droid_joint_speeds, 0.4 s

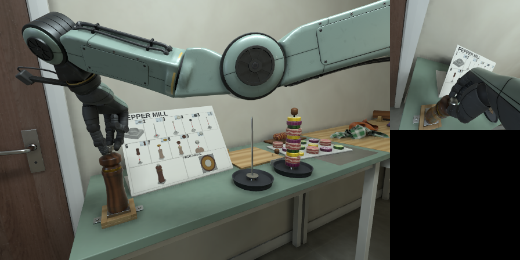R joints -20 70 39 -39 -110 84, 810 137 204, 0 0 -100, 21 -98 0, 16, tips 19 38 149, 31 73 150, 8 74 150, -14 52 67. Torso joints 588. Base. Camera 404 488 325, 40 -90 -19, -92 -39 -6

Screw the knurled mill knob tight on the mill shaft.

[0.00, -0.06, 0.13, -0.01, 0.01, -0.14, 0.99, 0.000, 0.000, 0.000, 0.000, 0.000, 0.000, 0.000, 0.000, 0.000, 0.000, 0.000, 0.000, 0.000, 0.000, 0.000, 0.000]
